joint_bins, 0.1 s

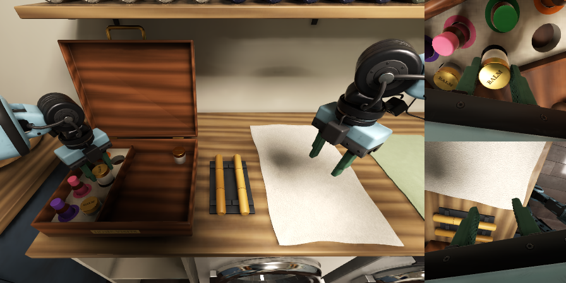R joints 137 53 -112 115 -72 85 -58, 421 -259 197, 0 0 -100, -90 -43 0, 50. L joints 113 57 -104 99 -88 81 -82, 488 333 78, 0 0 -100, 83 -56 0, 43. Torso joints 478. Base. Head 0 42. Camera 147 0 505, 74 0 -67, 0 -100 0

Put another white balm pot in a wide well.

128 128 128 128 128 128 128 116 127 128 128 128 127 127 128 77 128 128 128 128 128 128
